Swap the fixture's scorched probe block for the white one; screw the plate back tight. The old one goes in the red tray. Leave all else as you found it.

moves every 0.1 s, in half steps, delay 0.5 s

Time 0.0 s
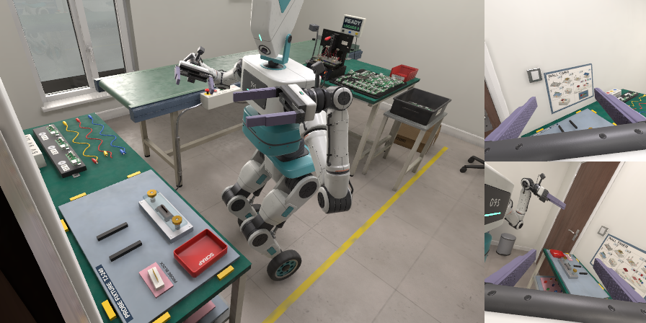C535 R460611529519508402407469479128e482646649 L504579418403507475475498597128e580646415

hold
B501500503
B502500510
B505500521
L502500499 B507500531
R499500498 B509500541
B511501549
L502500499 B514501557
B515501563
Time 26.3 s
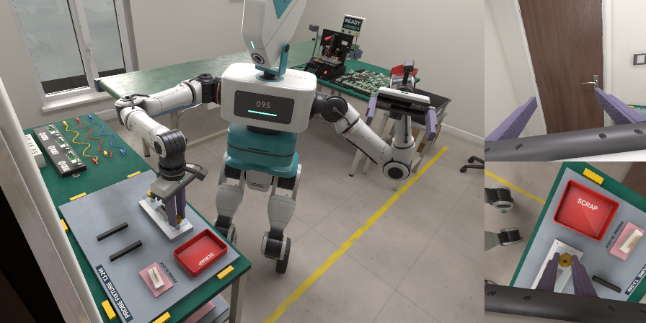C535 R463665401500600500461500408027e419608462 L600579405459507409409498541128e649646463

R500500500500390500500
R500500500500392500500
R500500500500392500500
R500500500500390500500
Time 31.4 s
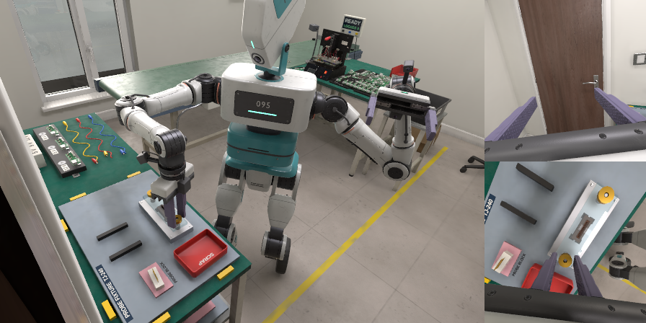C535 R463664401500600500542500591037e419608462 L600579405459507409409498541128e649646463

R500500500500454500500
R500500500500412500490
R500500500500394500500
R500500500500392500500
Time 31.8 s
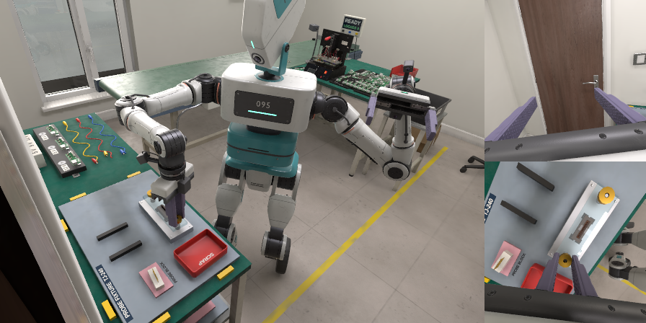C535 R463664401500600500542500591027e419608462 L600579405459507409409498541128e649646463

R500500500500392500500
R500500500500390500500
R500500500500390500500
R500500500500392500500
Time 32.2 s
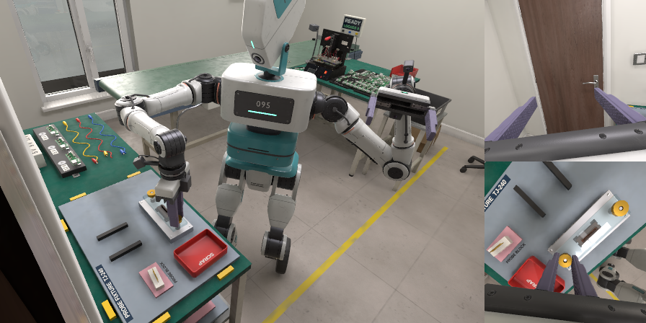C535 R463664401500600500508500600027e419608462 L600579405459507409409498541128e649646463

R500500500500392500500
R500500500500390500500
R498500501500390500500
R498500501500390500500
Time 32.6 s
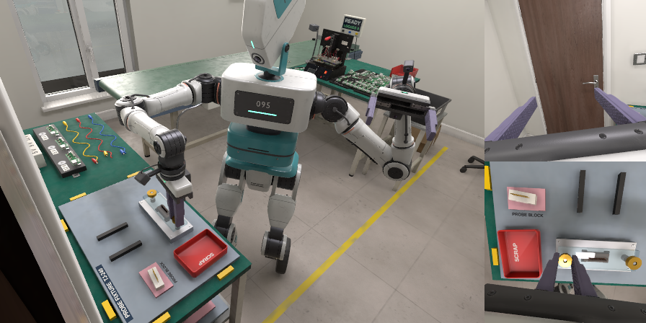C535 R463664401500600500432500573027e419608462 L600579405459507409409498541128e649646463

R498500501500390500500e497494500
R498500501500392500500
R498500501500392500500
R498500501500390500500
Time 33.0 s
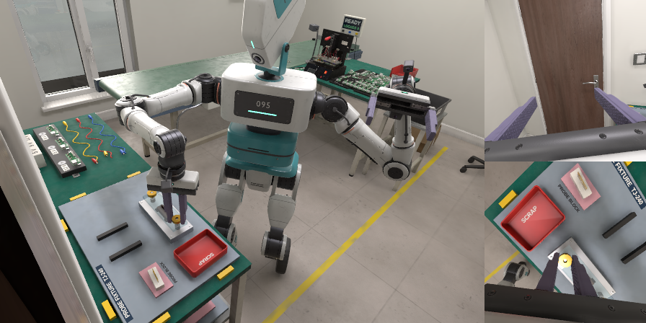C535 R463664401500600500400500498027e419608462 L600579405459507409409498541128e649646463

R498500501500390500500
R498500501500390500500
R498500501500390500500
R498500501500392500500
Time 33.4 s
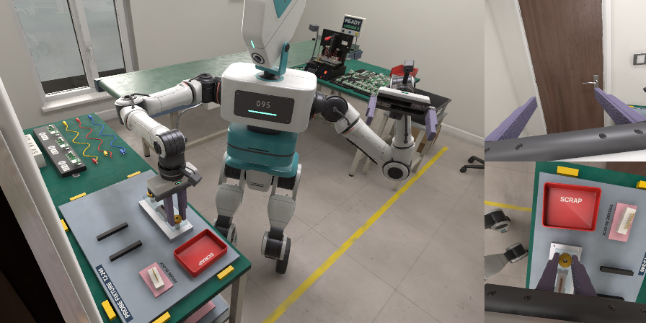C535 R463664401500600500434500425027e419607462 L600579405459507409409498541128e649646463

R498500501500392500500
R498500501500390500500
R500500500500390500500
R500500500500392500500
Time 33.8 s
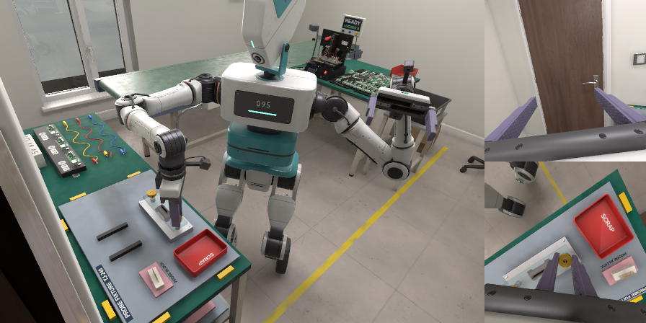C535 R463664401500600500513500401027e419607462 L600579405459507409409498541128e649646463

R500500500500392500500
R500500500500398500500
R500500500500436500500
R500500500500478500500
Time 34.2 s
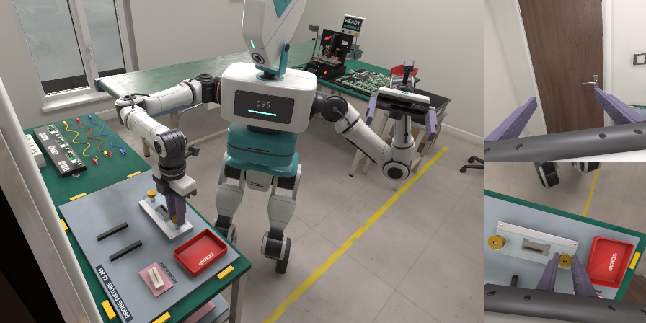C535 R463664401500600500582500443027e419607462 L600579405459507409409498541128e649646463

hold
hold
R500500500500500500510
hold
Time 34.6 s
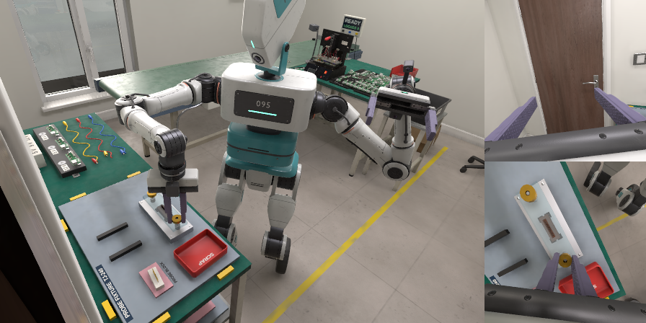C535 R463664401500600500598500520027e419607462 L600579405459507409409498541128e649646463

hold
hold
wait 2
R500500500500524500500
R500500500500568500500
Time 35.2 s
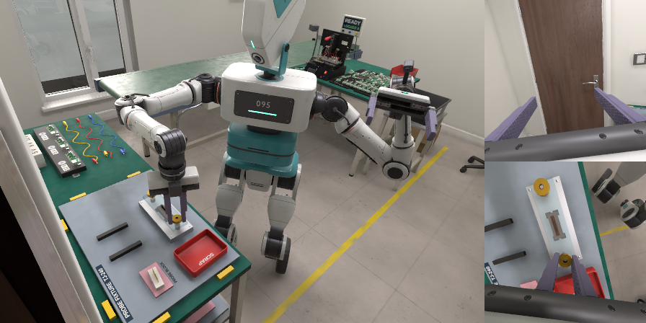C535 R463664401500600500595500530027e419607462 L600579405459507409409498541128e649646463

R500500500500598500500e501492502
R500500500500606500500
R499498498500606500500
R500500500500606500500
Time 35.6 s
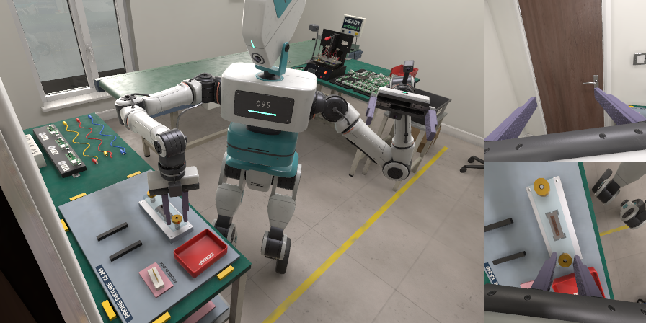C535 R463664401500600500596500527037e419607462 L600579405459507409409498541128e649646463

R501500502499606498500
R501500502499606498500
R500500500500606500500
R499500498500606500500
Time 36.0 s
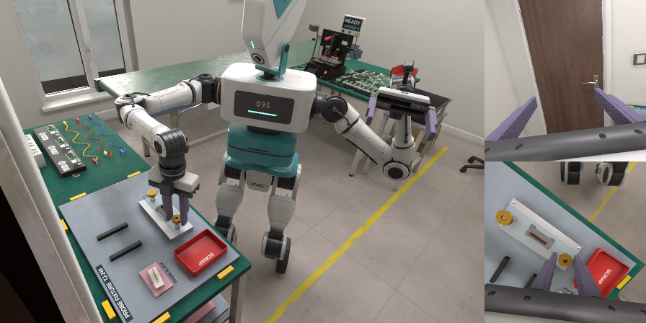C535 R463664401499600500590500457037e419606462 L600579405459507409409498541128e649646463

R499500498500606500500
R500500500500608500500
R500500500500606500500
R500500500500606500500
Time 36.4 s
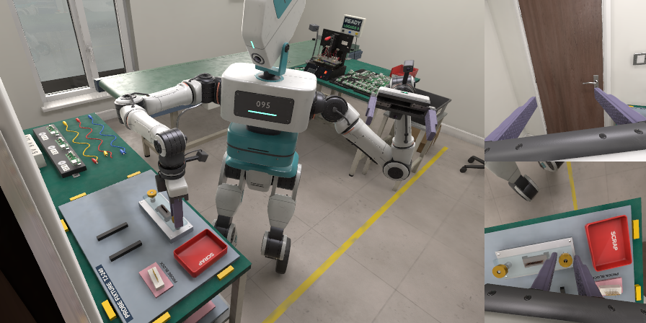C535 R463664401500600500530500405037e419607462 L600579405459507409409498541128e649646463

R500500500500606500500
R500500500500606500500
R500500500500606500500
R500500500500606500500
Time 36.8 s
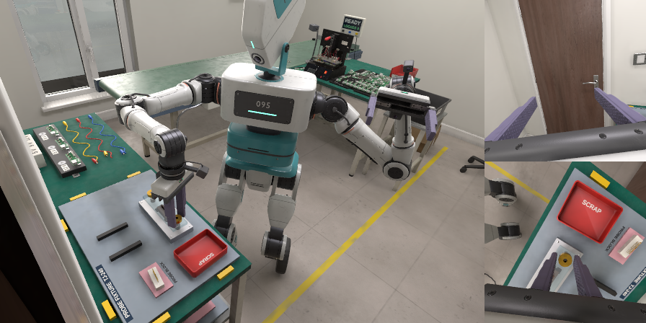C535 R463664401500600500451500413037e419607462 L600579405459507409409498541128e649646463

R500500500500606500500
R500500500500606500500e497496500
R500500500500582500500
R500500500500540500500
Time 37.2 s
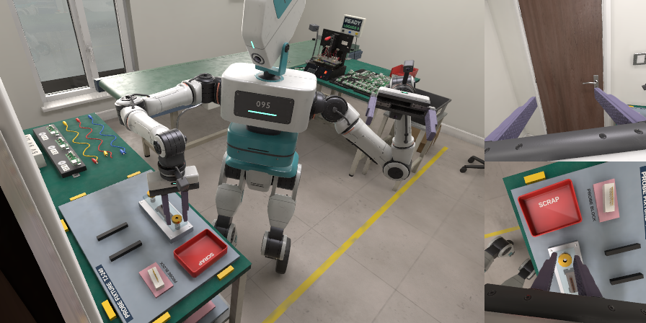C535 R463664401500600500403500476037e419607461 L600579405459507409409498541128e649646463

hold
hold
R500500500500498500483
hold
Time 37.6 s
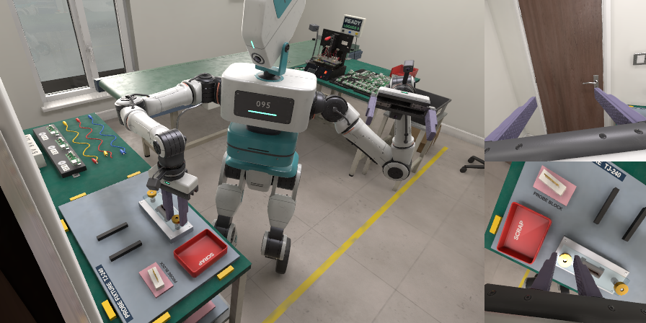C535 R463664401500600500414500552037e419607462 L600579405459507409409498541128e649646463

hold
hold
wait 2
R500500500500494500500
R500500500498454501500
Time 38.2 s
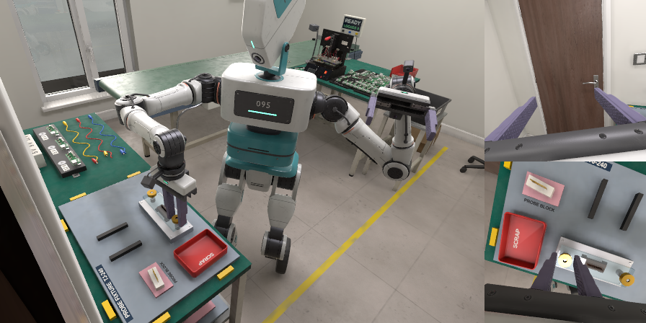C535 R463664401500600500420500560037e419607462 L600579405459507409409498541128e649646463

R500500500498412501500
R500500500500394500490
R500500500500392500500
R498500501500392500500
R498500501500390500500
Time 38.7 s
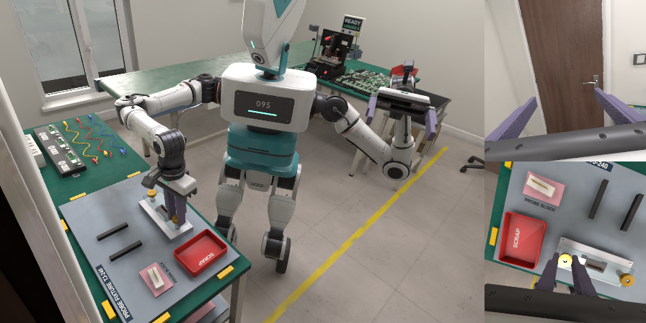C535 R463664401500600500419500558028e419607462 L600579405459507409409498541128e649646463

R498500501500390500500
R498500501500392500500
R498500501500392500500
R498500501500390500500
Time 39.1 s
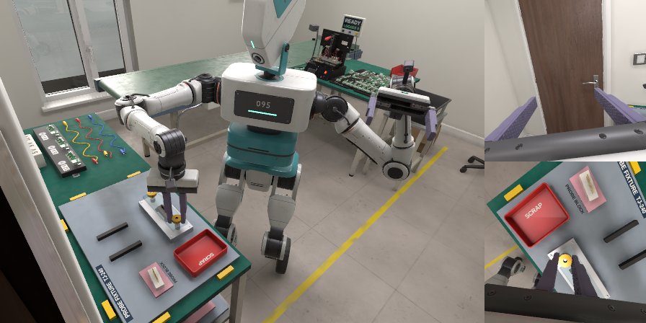C535 R463664401500600500401500488027e419607462 L600579405459507409409498541128e649646463

R498500501500390500500
R498500501500390500500
R498500501500390500500
R500500500500392500500
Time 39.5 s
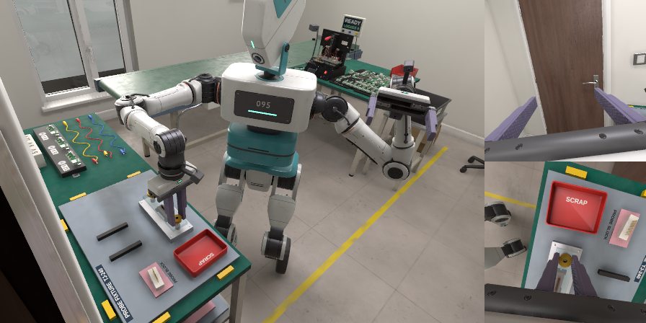C535 R463664401500600500443500418027e419607462 L600579405459507409409498541128e649646463

R500500500500392500500
R500500500500390500500
R500500500500390500500e498490504
R500500500500398500500
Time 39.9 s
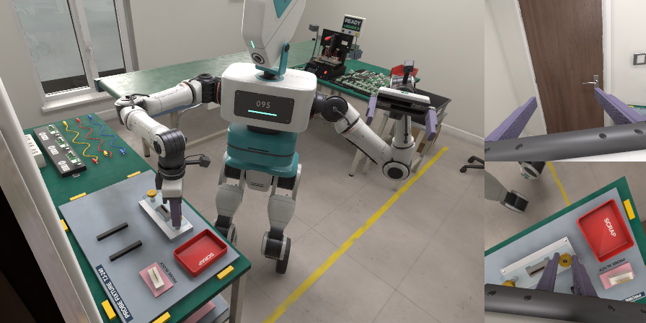C535 R463664401500600500523500403027e419607462 L600579405459507409409498541128e649646463

R500496500500438500500
R500492500500478500500
hold
hold
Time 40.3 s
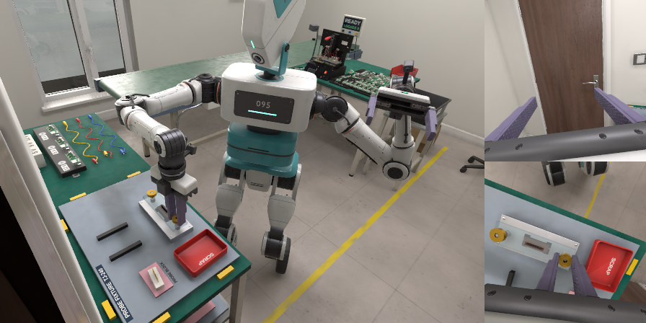C535 R463664401500600500588500452027e419607461 L600579405459507409409498541128e649646463

hold
R498482497500504500500
R493468490500516500500
R473478468500550500500
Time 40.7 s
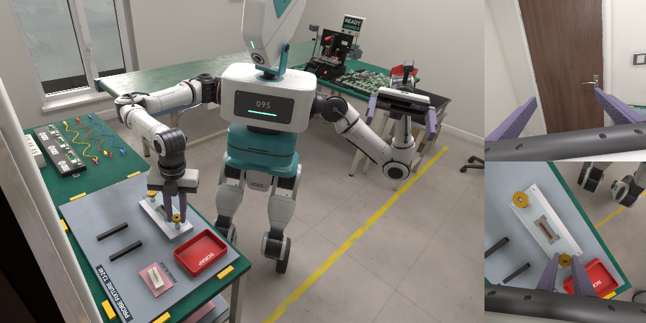C535 R463663401500600500600500499027e419606462 L600579405459507409409498541128e649646463

R455500447500584500500
R447524437500594500500
R454542442498586501500
R471560465498556501500
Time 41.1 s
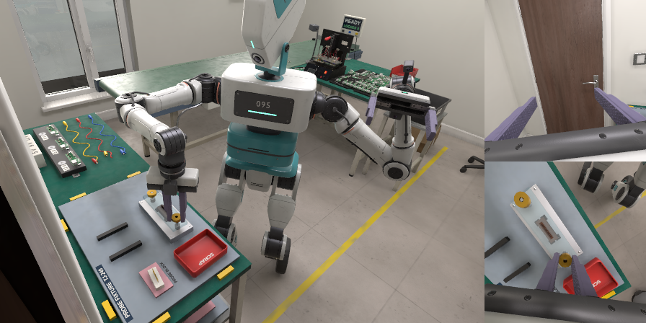C535 R463662401500600500600500498027e419605461 L600579405459507409409498541128e649646463

R486568485498524501500
R496556495
R500536500
R501518502
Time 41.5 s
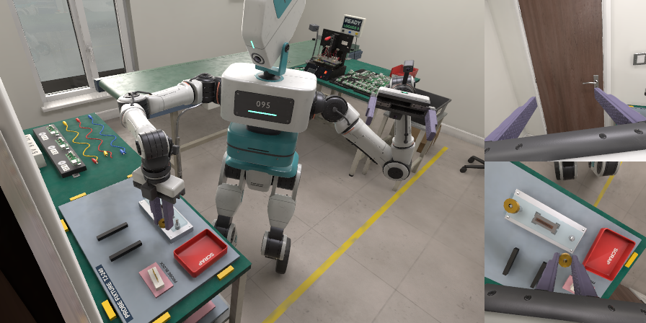C535 R454661391501600501585500447027e423604458 L600579405459507409409498541128e649646463

hold
hold
hold
R500500500500500500515
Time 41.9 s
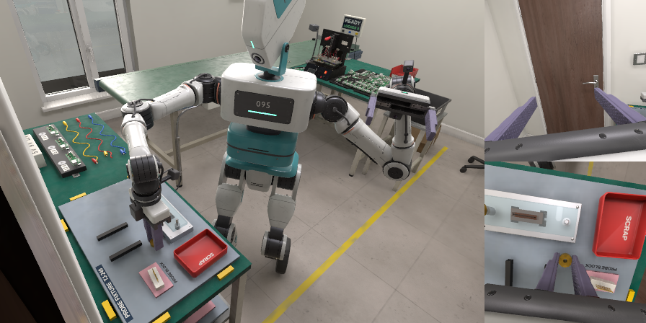C535 R450674386500600501568500426027e425610457 L600579405459507409409498541128e649646463

hold
hold
hold
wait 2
R500490500
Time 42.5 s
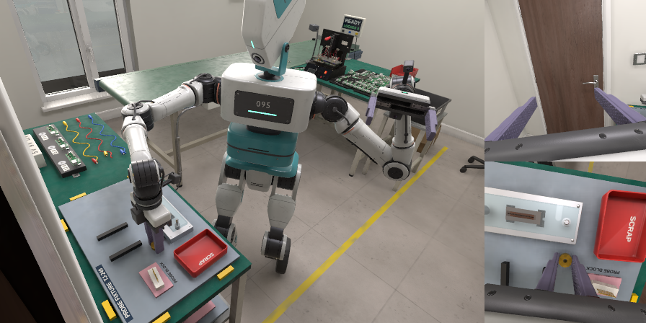C535 R450676386500600500568500427027e425611457 L600579405459507409409498541128e649646463

R500472500
R500448500500504500500
R500424503500510500500
R498424511500532500500
